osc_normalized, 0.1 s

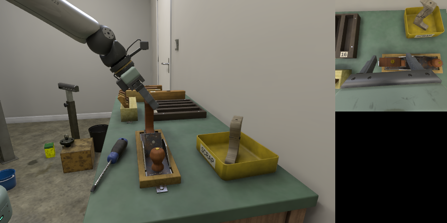R 522 285 135, 59 2 -80, 8 -100 3, 84. Camera 464 -307 287, 17 94 -30, 98 -18 0

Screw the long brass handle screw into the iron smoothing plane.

[-0.003, -0.006, 0.030, -0.014, 0.107, 0.029, -0.53]
